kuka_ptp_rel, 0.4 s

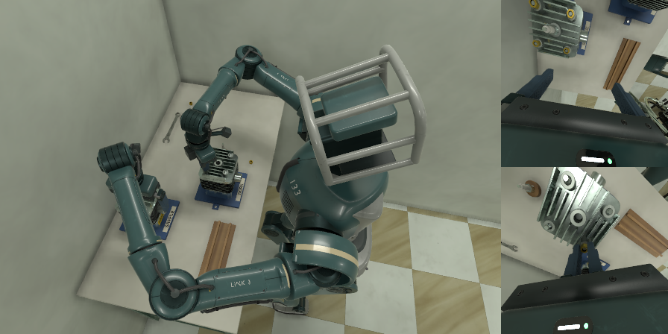R joints 102 27 -90 105 -78 92 -147, 410 -65 198, 0 0 -100, -70 71 0, 13. L joints 106 28 -85 80 -78 104 -37, 510 132 277, 1 0 -100, -100 1 -1, 110. Torso joints 354. Base. Camera 165 432 1016, 10 -53 -84, -98 -20 1

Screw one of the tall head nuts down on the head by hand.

R: PTP_REL {A1 2.27, A2 0.00, A3 -2.47, A4 -0.15, A5 1.70, A6 -1.97, A7 23.27}
R: GRIP(8.5)
L: PTP_REL {A1 0.09, A2 -0.07, A3 0.03, A4 -0.16, A5 0.05, A6 0.10, A7 -0.06}
SET_torso({t1 -1.0})
